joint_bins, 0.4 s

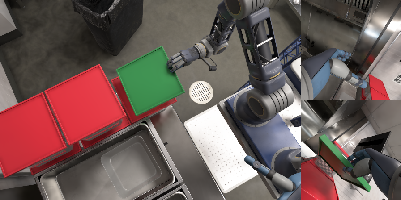R joints 88 45 0 139 -89 -99 -4, 424 -420 262, 88 0 -47, 47 0 88, 8, tips 14 28 103, 21 49 104, 3 48 104, -11 48 102. L joints -2 -34 13 117 -7 15 93, 539 -13 714, 66 -71 -24, -74 -66 -7, 81, tips 13 10 103, 18 -89 104, 3 -89 105, -11 -90 102. Torso joints 739. Camera 678 -129 1234, -12 -22 -97, -88 47 0

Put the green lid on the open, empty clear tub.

125 120 125 129 109 132 137 0 128 128 128 128 127 128 128 128 128 128 128 128 128 128 128 128 128 128 128 255 128 128 128 128 128 128 128 128 128 128 128 128 128
